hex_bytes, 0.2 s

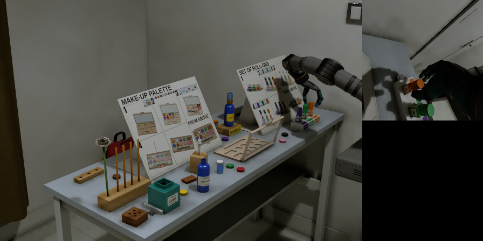R 598 648 2016, 0 100 -1, 99 -1 -16, 34, tips 12 16 105, 18 63 105, 4 62 105. Base. Camera 739, 0 34 94, 100 0 0

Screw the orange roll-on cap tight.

82680F6C181C96A70062F8007D780080082B80680082A800800800800
